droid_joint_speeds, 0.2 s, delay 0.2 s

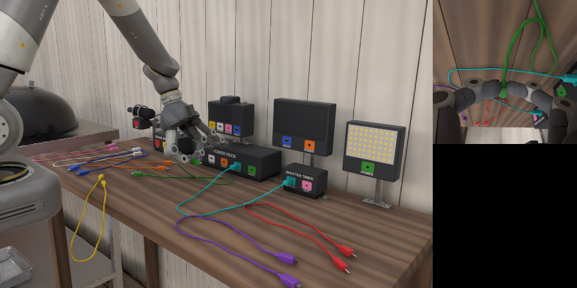R joints 10 21 18 118 -54 55 15, 542 -54 84, 8 -36 -93, 99 10 4, 6, tips 0 -17 157, 30 124 157, 0 12 160, -30 125 157. Torso joints 718. Base. Camera -116 -783 392, 70 67 -25, 69 -72 0

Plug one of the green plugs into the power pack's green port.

[0.50, -0.05, 0.13, 0.18, 0.09, -0.83, -1.25, 1.00, 0.000, 0.000, 0.000, 0.000, 0.000, 0.000, 0.000, 0.000, 0.000, 0.000, 0.000, 0.000, 0.000, 0.000, 0.000, 0.00]
